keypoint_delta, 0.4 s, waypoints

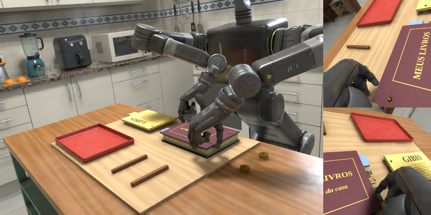R 72 350 974, -4 97 -25, -99 -1 10, 33, tips 15 14 125, 15 80 125, 6 44 74, -10 40 67, -22 39 60. L 87 350 746, 1 99 14, 99 1 -10, 33, tips 15 -13 124, 15 -79 125, 6 -44 74, -10 -40 66, -22 -40 59. Base. Camera 395, -3 29 96, 99 12 0

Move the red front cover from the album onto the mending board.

R500500500488500501512500499t500508500i500492500m500500500r500500498l501500499 L499500501492500499513501497t500493500i500507500m500500499r500500500l500500500 B500500500
